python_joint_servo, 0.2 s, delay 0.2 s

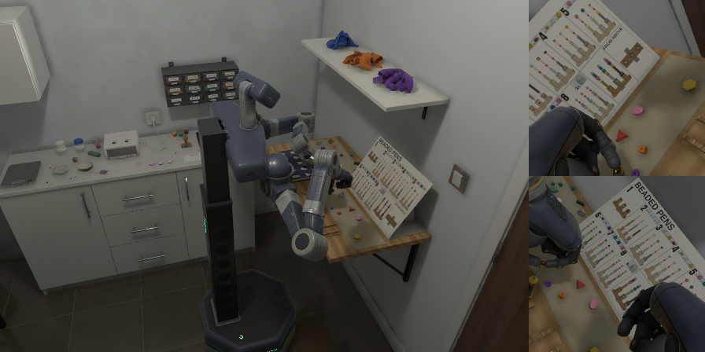R joints 83 84 -44 130 105 -94 19, 321 -231 1122, 0 0 -100, 87 50 0, 12, tips 18 28 106, 17 66 108, 6 43 74, -10 40 66, -21 39 60. L joints 4 87 -80 118 54 -100 87, 345 -65 1022, 0 0 -100, -94 34 0, 1, tips 18 -35 106, 19 -57 108, 6 -45 63, -10 -43 56, -22 -42 51. Torso joints 578. Base. Camera -297 -1358 2062, 23 79 -57, 96 -28 0
right.servo_j([1.455, 1.465, -0.764, 2.268, 1.825, -1.632, 0.330])
right.gripper.move(0.012)
right.move_thumb(0.018, 0.028, 0.106)
right.move_index(0.017, 0.066, 0.108)
right.move_middle(0.006, 0.043, 0.074)
right.move_ring(-0.010, 0.040, 0.066)
right.move_little(-0.021, 0.039, 0.060)
left.servo_j([0.078, 1.517, -1.402, 2.055, 0.948, -1.742, 1.512])
left.gripper.move(0.001)
left.move_thumb(0.018, -0.035, 0.106)
left.move_index(0.019, -0.057, 0.108)
left.move_middle(0.006, -0.045, 0.063)
left.move_ring(-0.010, -0.043, 0.056)
left.move_little(-0.022, -0.042, 0.051)
torso.move(0.578)
base.move(0.000, 0.000, 0.000)

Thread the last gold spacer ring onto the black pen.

right.move_index(0.017, 0.066, 0.107)
right.move_middle(0.006, 0.044, 0.073)
left.servo_j([0.080, 1.501, -1.423, 2.058, 0.925, -1.732, 1.517])
left.gripper.move(0.000)
left.move_thumb(0.018, -0.040, 0.104)
left.move_index(0.020, -0.051, 0.105)
left.move_middle(0.007, -0.044, 0.063)
left.move_little(-0.021, -0.041, 0.052)
